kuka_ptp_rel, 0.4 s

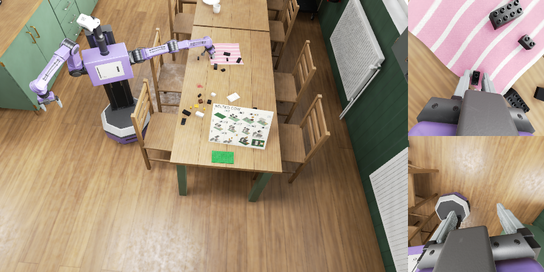R joints 164 -14 -44 105 48 -88 -22, 399 -431 959, 0 0 -100, 0 -100 0, 94. L joints 138 64 -91 47 62 -64 18, 47 910 775, -10 33 -94, 96 28 0, 30. Torso joints 550. Base. Camera 1845 95 2431, -50 22 -84, 35 94 4

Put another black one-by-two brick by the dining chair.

L: PTP_REL {A1 0.13, A2 -0.15, A3 -0.21, A4 0.02, A5 0.03, A6 -0.17, A7 0.09}
L: GRIP(0.2)
